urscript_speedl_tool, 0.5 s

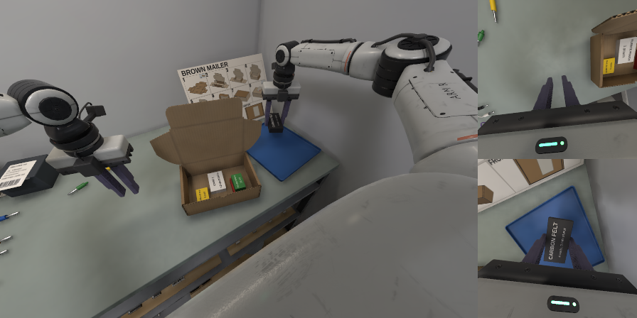R 151 417 587, 0 100 4, 100 0 3, 55. L -305 393 239, 0 100 0, 96 0 26, 24. Base. Head -31 48. Camera 516, 0 74 67, 100 0 0

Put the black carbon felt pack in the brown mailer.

speedl(in_tool([-0.133, -0.033, -0.010, 0.00, 0.00, -0.08]), a=5) # right
rq_move(150) # right
speedl(in_tool([0.000, 0.000, 0.000, 0.00, 0.00, 0.00]), a=5) # left
rq_move(208) # left
set_base([0.000, 0.000, 0.000])
set_head([0.00, 0.00])
